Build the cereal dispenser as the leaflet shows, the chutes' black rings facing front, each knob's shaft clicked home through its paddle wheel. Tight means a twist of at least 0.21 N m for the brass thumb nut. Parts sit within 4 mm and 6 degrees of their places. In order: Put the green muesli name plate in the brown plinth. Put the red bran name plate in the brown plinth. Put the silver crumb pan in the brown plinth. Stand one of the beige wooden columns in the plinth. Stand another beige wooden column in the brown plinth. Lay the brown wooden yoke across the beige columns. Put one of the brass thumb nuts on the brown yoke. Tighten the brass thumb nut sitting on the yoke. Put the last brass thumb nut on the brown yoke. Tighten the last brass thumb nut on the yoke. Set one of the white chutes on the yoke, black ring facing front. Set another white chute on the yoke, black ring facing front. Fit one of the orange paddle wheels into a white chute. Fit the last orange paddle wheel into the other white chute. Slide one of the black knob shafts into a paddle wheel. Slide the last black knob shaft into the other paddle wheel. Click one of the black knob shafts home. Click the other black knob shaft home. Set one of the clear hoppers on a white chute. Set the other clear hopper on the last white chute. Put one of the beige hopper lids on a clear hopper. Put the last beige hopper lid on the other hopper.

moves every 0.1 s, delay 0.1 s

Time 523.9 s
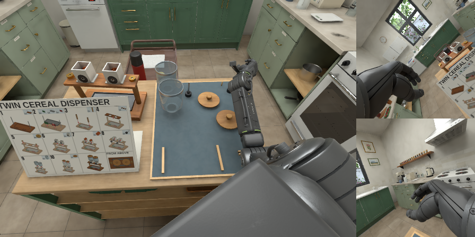C552 R576614413493541591595474519026t513520605i520558606m505558605r492534555l482532550e555619294 L360544296490593536500536407016t513475605i520447605m505446606r492466555l482467550e378538190 E467552

R491548474500516520500e469511485
R491546475500516519500e482508486
R494534481500512514500e492504490
R497520488
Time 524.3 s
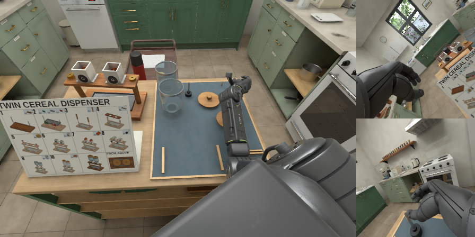C552 R574629405500540592600495502026t513520605i520558606m505558605r492534555l482532550e548622289 L360544296490593536500536407016t513475605i520447605m505446606r492466555l482467550e378538190 E467552

hold
hold
hold
hold
